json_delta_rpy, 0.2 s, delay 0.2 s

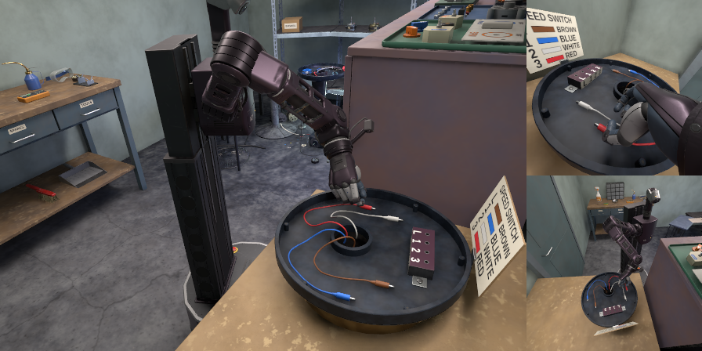R 443 -441 106, 47 -15 -87, -19 -98 6, 8, tips 14 25 89, 15 54 90, 5 37 62, -8 34 55, -18 33 50. Base. Camera 351 -1117 575, -16 85 -51, 99 14 -7

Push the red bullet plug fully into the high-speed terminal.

{"arm": {"position": {"x": 1.7, "y": 2.9, "z": -2.7}, "rotation": {"roll": 0.9, "pitch": -0.1, "yaw": -1.8}, "grip": 0.12, "thumb": {"thumb_x": -0.4, "thumb_y": -7.8, "thumb_z": 4.3}, "index": {"index_x": -2.6, "index_y": 9.7, "index_z": 5.5}, "middle": {"middle_x": 0.0, "middle_y": 0.0, "middle_z": 1.4}, "ring": {"ring_x": 0.0, "ring_y": 0.3, "ring_z": 2.5}, "little": {"little_x": 0.2, "little_y": 0.0, "little_z": 2.2}}}
